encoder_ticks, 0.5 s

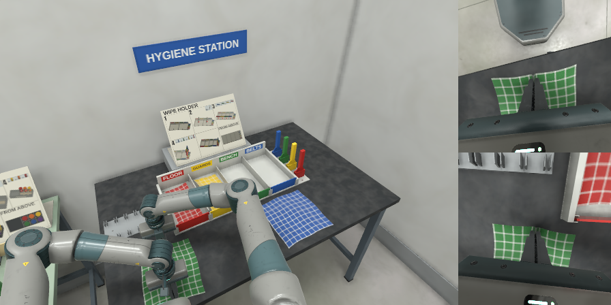R joints 88 15 -101 85 -91 78 70, 637 -21 8, 0 0 -100, 1 -100 0, 3. L joints 93 11 -109 119 -96 73 -72, 430 -22 8, 0 0 -100, 0 100 0, 3. Torso joints 667. Base. Camera -76 -83 982, 76 -26 -60, -35 -94 -4
3051,2221,900,3020,1011,2940,2842,3,3111,2177,813,3405,954,2875,1234,3,667,0,0,2048

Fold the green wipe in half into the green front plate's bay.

3080,2226,917,3032,1036,2967,2845,4,3143,2184,843,3419,997,2891,1231,4,667,0,0,2048
